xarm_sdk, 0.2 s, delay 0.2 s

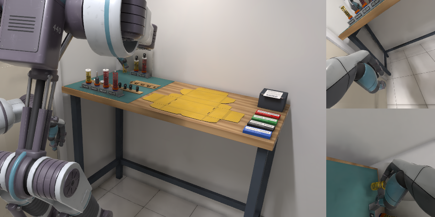R 1027 92 887, 23 -36 -90, 84 54 0, 11, tips 24 35 133, 26 79 135, 9 54 90. L 274 169 688, 0 0 -100, -100 0 0, 20, tips 22 -38 153, 30 -78 154, 6 -78 154. Base. Camera -753 -479 1333, 92 16 -36, 19 -98 6
right.set_servo_cartesian([1027.1, 92.2, 886.8, -180.0, 25.4, 122.9])
right.set_gripper_position(82)
right.move_thumb(24.4, 34.8, 133.0)
right.move_index(26.2, 79.1, 134.8)
right.move_middle(8.8, 54.1, 89.8)
left.set_servo_cartesian([273.6, 169.3, 688.1, -179.9, 0.1, -89.8])
left.set_gripper_position(141)
left.move_thumb(21.5, -38.0, 153.3)
left.move_index(29.7, -77.7, 154.4)
left.move_middle(6.0, -78.4, 154.3)
base.move(0.0, 0.0, 0.0)

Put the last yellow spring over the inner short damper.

right.set_servo_cartesian([1026.9, 92.0, 887.2, -180.0, 25.4, 122.9])
right.set_gripper_position(50)
right.move_thumb(24.4, 37.7, 132.0)
right.move_index(26.1, 76.1, 133.8)
right.move_middle(8.8, 54.0, 83.8)
left.set_servo_cartesian([273.5, 169.0, 688.4, -179.9, 0.1, -89.8])
left.set_gripper_position(144)
left.move_thumb(21.7, -37.7, 153.4)
left.move_index(29.7, -78.4, 154.5)
left.move_middle(6.0, -78.8, 154.4)
base.move(0.2, 0.1, 0.0)
